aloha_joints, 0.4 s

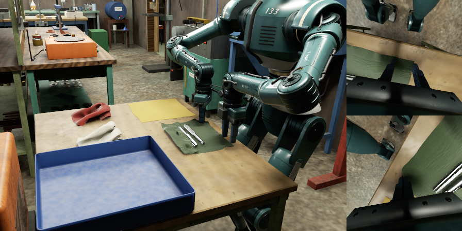R joints 57 39 -97 126 52 -83 -45, 271 -114 13, 0 0 -100, 70 71 0, 2. L joints 62 35 -101 126 55 -83 -85, 273 94 27, 1 0 -100, 1 100 0, 44. Torso joints 434. Base. Camera 873 958 518, -37 -85 -37, -92 40 2
[1.090, 0.612, -1.760, 2.204, 0.962, -1.446, -1.481, 0.40, 0.992, 0.687, -1.700, 2.198, 0.916, -1.456, -0.784, 0.02, 0.434, 0.000, 0.000, 0.000]

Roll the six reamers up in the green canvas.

[1.073, 0.604, -1.778, 2.189, 0.931, -1.434, -1.478, 0.40, 0.988, 0.687, -1.704, 2.192, 0.913, -1.451, -0.786, 0.04, 0.434, 0.000, 0.000, 0.000]
